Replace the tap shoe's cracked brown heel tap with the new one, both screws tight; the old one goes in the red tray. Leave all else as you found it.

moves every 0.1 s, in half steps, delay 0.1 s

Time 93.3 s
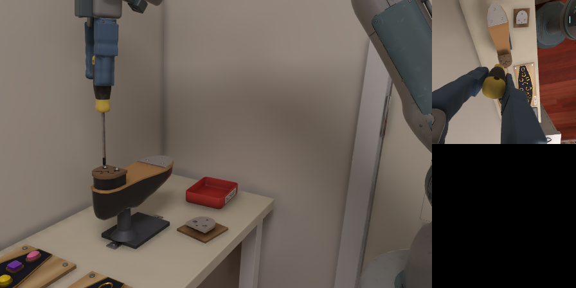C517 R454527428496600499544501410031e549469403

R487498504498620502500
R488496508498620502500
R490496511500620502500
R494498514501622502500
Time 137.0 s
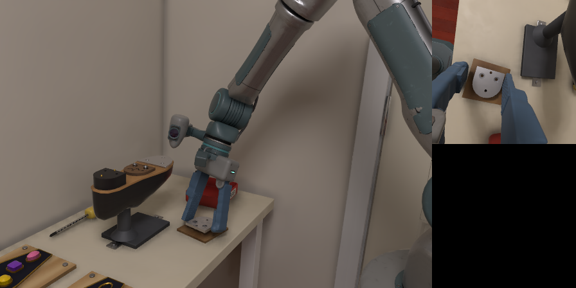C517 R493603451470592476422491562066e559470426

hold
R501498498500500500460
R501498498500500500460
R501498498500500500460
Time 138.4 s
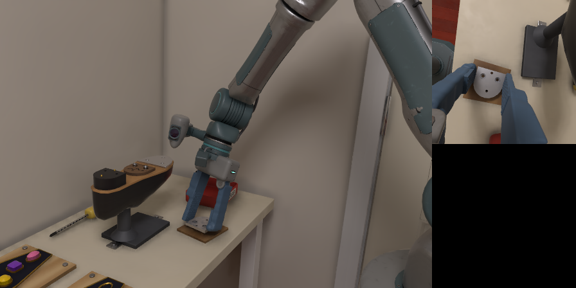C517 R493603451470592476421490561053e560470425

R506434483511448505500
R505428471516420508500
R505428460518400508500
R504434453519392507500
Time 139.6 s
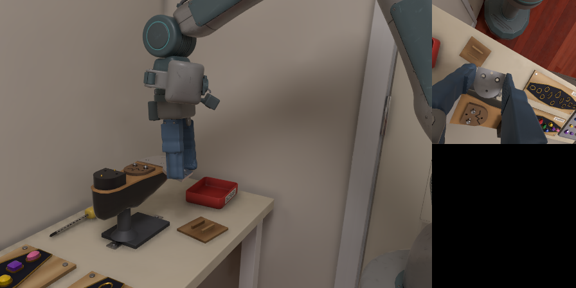C517 R486569430511598486480488403053e559464406

R429472479512394487500
R425476485514396483500
R430484490515404481500
R439492495514414480500
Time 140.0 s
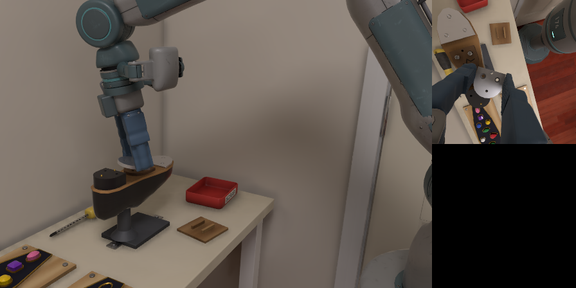C517 R471563425524597509555494417053e544471400

R463502498511438484500
R487508500506464492500
R499506502502484497500
R502502501501494498500
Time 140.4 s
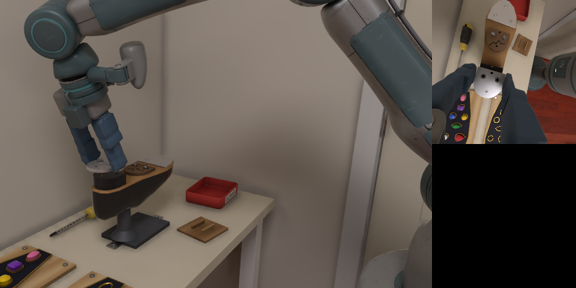C517 R461564424526592529587491452053e536477395

R502500501500498500500
hold
R504498501
R503498500500500500500
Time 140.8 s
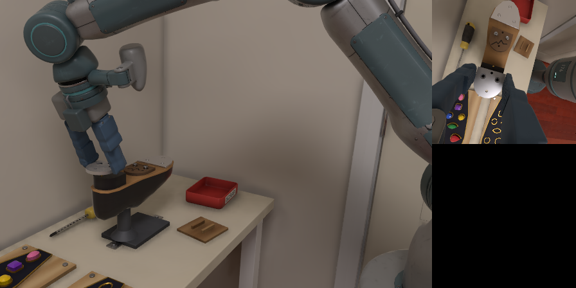C517 R461564424526592529588490453053e536477395

hold
hold
hold
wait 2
R505496504
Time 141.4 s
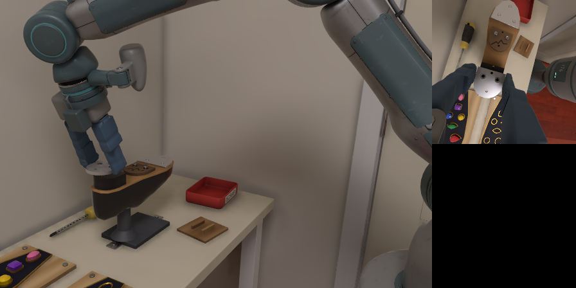C517 R461564424526592529588490453053e536477395

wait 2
R503498500
hold
R504498501
R505498506
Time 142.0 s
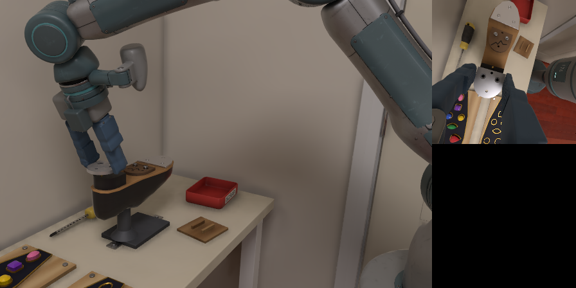C517 R462564425526592529588490453053e536477395

R507500510
R509502512
R509502512
R506504509
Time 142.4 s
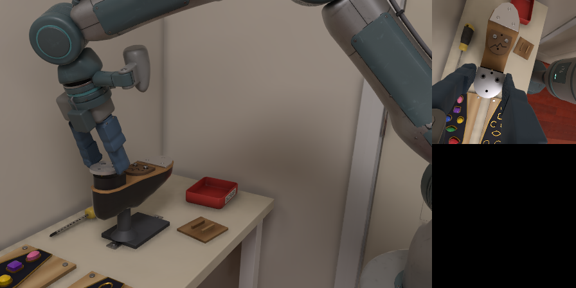C517 R463565427526592529588490453053e536477396

R505506506
R504506501
R504506501
R503506500
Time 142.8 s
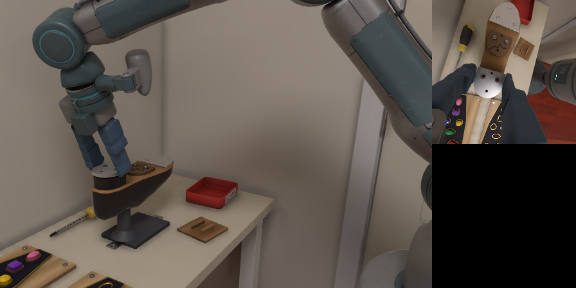C517 R463567427526592529588490453053e536477396

R502504501
hold
hold
R502502501500500500510
R503500500500500500508
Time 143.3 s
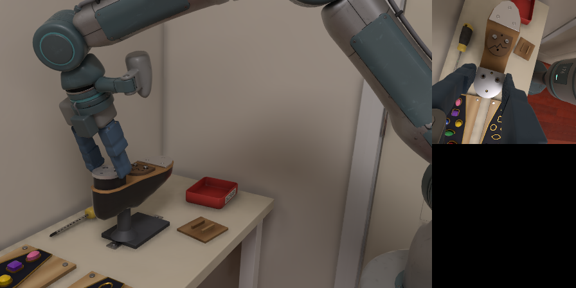C517 R463568427526592529588490453053e536477397

hold
R506496499
hold
hold
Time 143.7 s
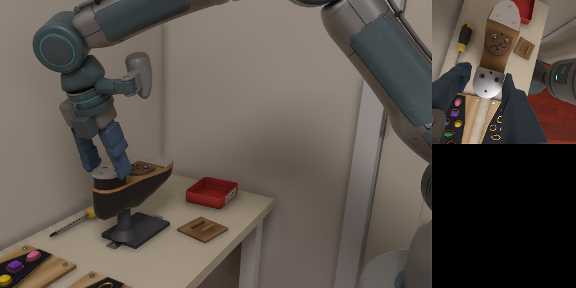C517 R463568427526592529588490453061e536477396

hold
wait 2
R503480502503496502500
R504466505510490503465
R507464516526476506500
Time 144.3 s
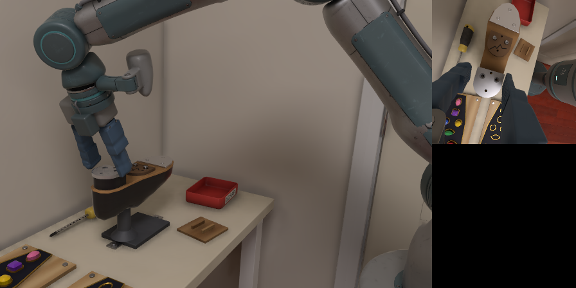C517 R463566428525592532589492455061e537476396

R510474534544464511500
R514478547555454514500
R515480556559448516500
R514484557560446516500
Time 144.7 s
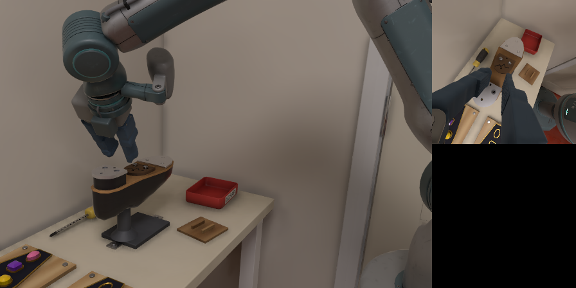C517 R465561435505577563598510481026e546469391

R513488555559446515500
R513494551558448515500
R512498545556450514500
R510506540555452512500
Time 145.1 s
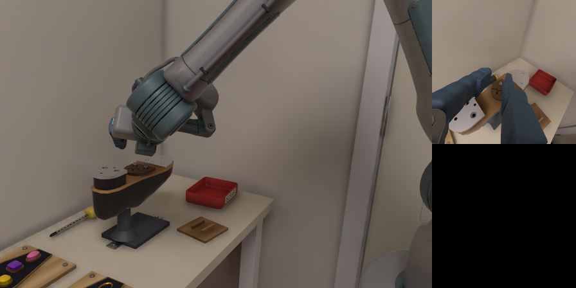C517 R467559447468544584595519526026e556463389

R509516533554454512500
R504522521541462512500
R502524508525474509500
R502518501514488505500
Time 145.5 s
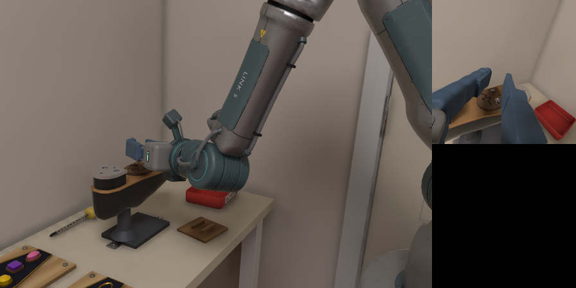C517 R469564453439512578579513560026e546469396

R501508498507496501500
R501500498
hold
hold
hold
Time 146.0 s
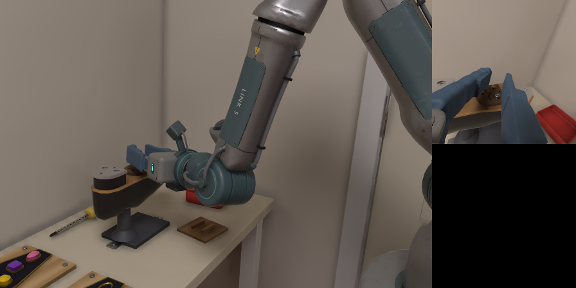C517 R469565452438509578578511562026e544471397

R503498503
hold
hold
R503498500500500500490
R501500498
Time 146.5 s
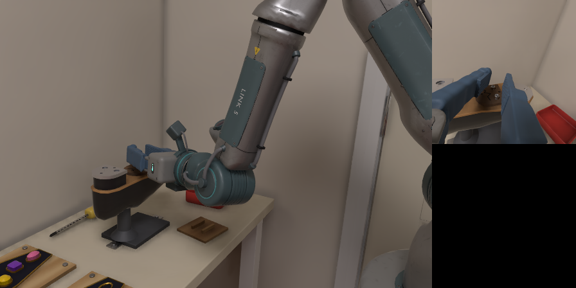C517 R469566453438509578578511562026e544471397

R501506498
R501508498
R503508500
R503506500
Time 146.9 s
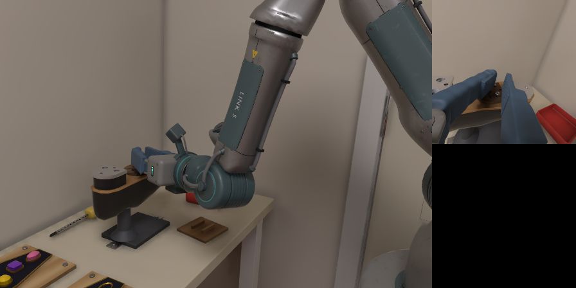C517 R469567452438509578578511562016e543472397

R503506500
R503506500
R502506501
R502506501
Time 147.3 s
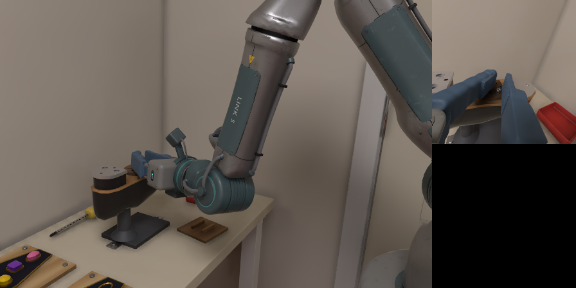C517 R469569452438509578578511562016e541473397

R503496500
hold
hold
hold
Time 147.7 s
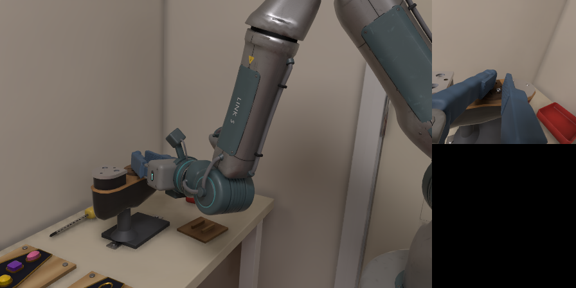C517 R469569452438509578578511562016e541473397

hold
hold
R500498500
R498498499499500502491
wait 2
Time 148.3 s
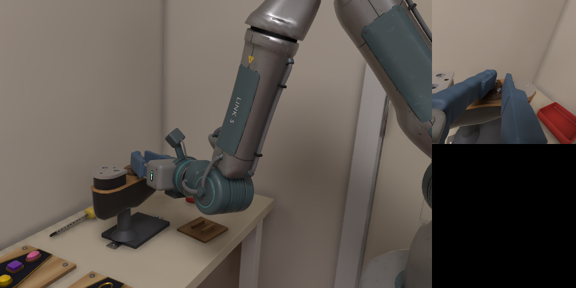C517 R468569452438509578578511561016e541473397

hold
hold
hold
R503496500
R503492500
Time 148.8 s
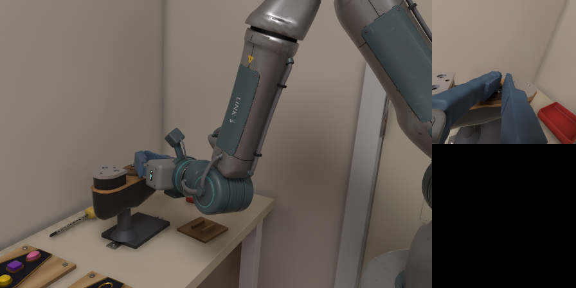C517 R468569452438509578578511561007e541473397

R503490500
R503486500
R498476496
R490462490
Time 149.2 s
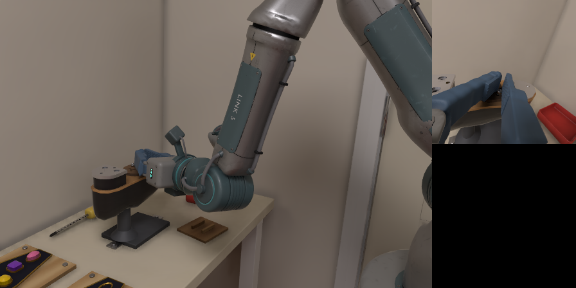C517 R468567452438509578578511561007e542472397

R470456467
R450460448
R439472439
R442486442
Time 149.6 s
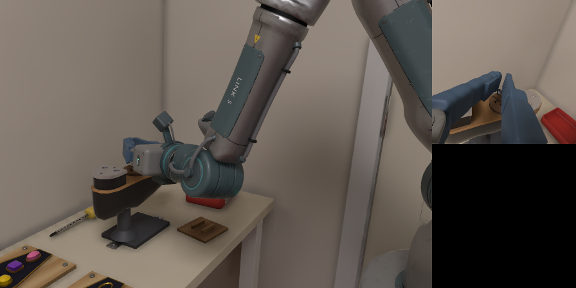C517 R460559444438509578578511561007e545470390

R461500460500498500500
R481508479
R495508493
R500504497
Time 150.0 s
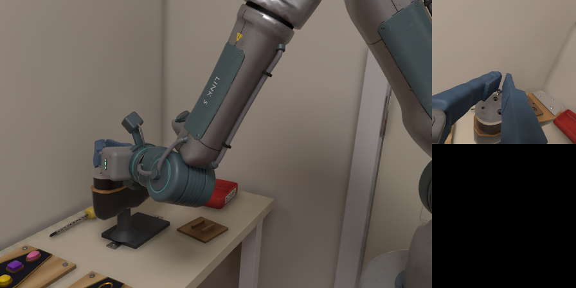C517 R452559437437509577578511562007e542472387

hold
hold
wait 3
R502500501
R502504504
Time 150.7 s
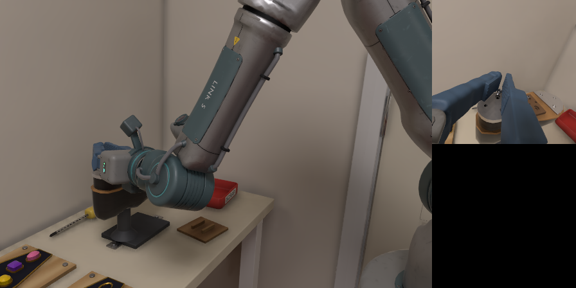C517 R452560436437509577578511562007e542472387

R502506504
R503508503
R503508500
R504506498
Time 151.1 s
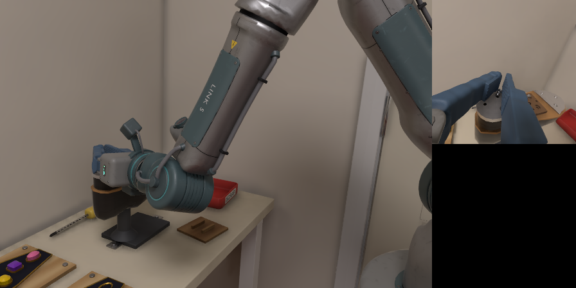C517 R452562437437509577578511562007e540473387

R503502497
R503500500
R504498501
hold
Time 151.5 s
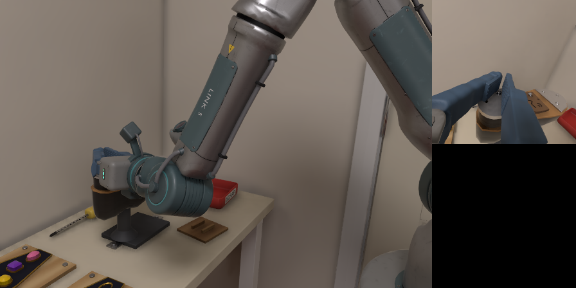C517 R451563436437509577578511562006e539474387

hold
hold
R507500501
hold
R502498501500500500500
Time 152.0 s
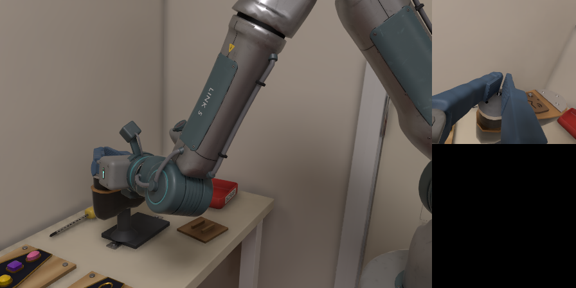C517 R451563436437509577578512562005e539474387

hold
hold
R504498501
R503498500
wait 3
R504498501500500500512
hold
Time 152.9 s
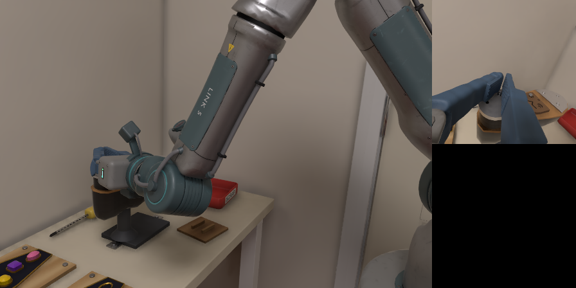C517 R451563436437509577578511562004e539474387

hold
hold
R503496503500500500510
R509490511
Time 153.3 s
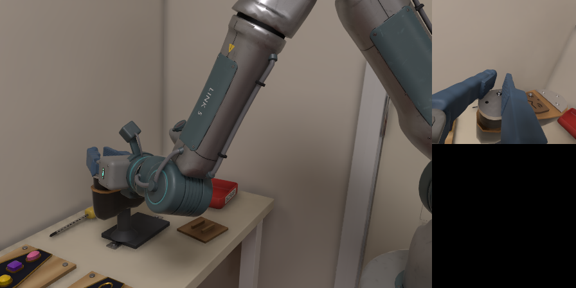C517 R451563436437509577578511562016e539474387

R519482521
R532484545
R543494570
R545504580
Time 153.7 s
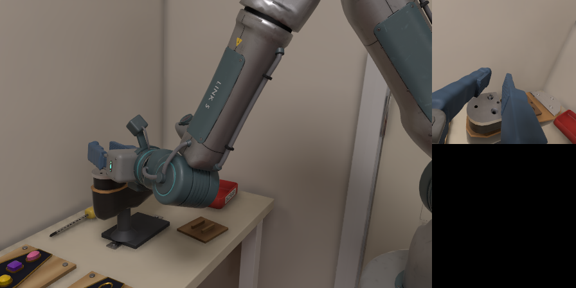C517 R456560443437509577577511562026e544471392

R542510572500502500500
R527516546
R513520519
R505516504
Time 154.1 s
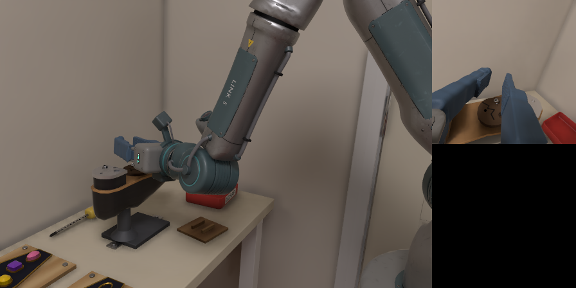C517 R462563455437509577578512562026e544471398

R503506500
R502500501
hold
hold
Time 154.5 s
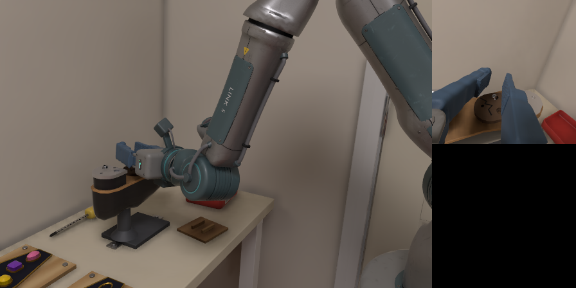C517 R462566456438509578578511562026e542473399

hold
hold
R506488499493506505500
R506478499483514514500
R504478498466530526500
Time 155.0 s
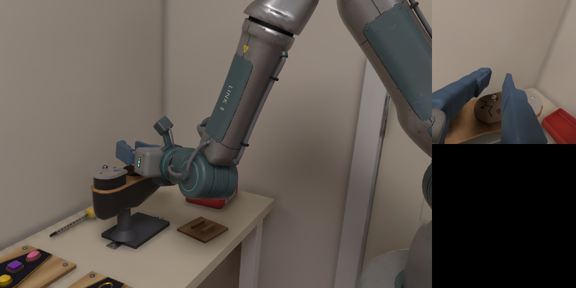C517 R463564456441511580580518557026e544471397

R505486497450544537534
R504494491441550544500
R503496488436554547500
R504498486435554548500
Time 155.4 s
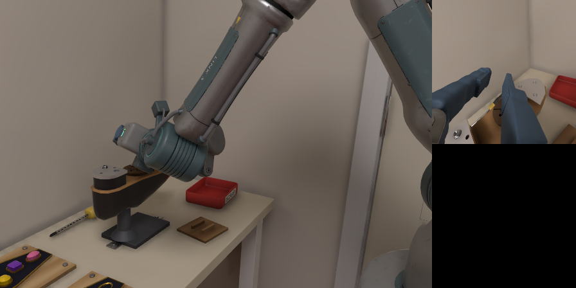C517 R463562455462527588582554519032e546469393

R502500483434554549500
R503502481434554548500
R500502480436554547500
R498502479436554548500
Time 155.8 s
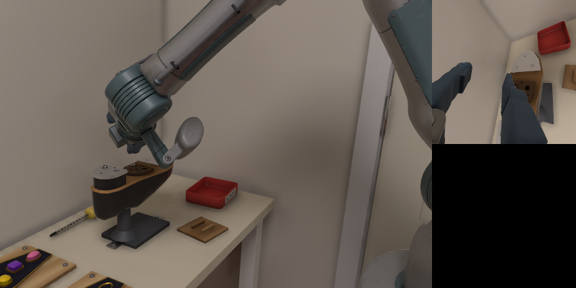C517 R463563451482559579553573458060e550467392

R498502479436554548500
R498504477434552548500
R494504477435552549500
R493502477434554548500
